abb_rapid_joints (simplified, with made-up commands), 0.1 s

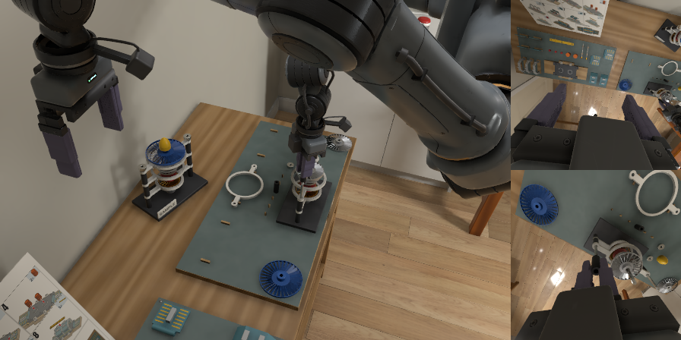R joints 84 27 -113 120 -70 -17 140, 328 -106 230, 0 0 -100, 66 -75 0, 15. L joints 143 30 -145 75 -84 47 115, 541 374 625, 0 0 -100, 0 -100 0, 94. Torso joints 775. Base. Camera 180 779 1042, 22 -70 -68, -95 -32 3
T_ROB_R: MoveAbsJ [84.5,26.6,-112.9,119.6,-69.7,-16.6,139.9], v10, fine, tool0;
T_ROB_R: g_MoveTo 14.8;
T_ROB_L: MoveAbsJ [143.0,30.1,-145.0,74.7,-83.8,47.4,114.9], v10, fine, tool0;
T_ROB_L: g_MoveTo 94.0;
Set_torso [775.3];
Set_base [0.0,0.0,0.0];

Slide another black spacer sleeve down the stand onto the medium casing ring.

T_ROB_R: MoveAbsJ [83.9,26.6,-113.2,119.0,-69.3,-17.1,139.4], v40, fine, tool0;
T_ROB_R: g_MoveTo 0.4;
